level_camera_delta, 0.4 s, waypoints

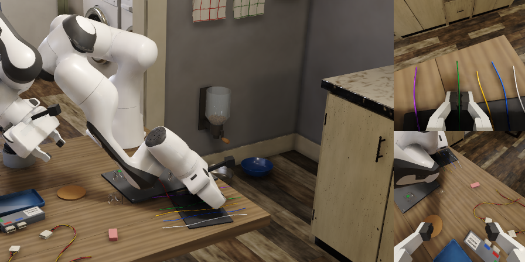R -352 751 1580, 75 64 -15, -19 -1 -98, 80. L 106 927 1670, 67 72 15, 22 0 -97, 6. Camera 1823, 2 40 92, 100 -4 0

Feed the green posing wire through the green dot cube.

L502501500500500500497
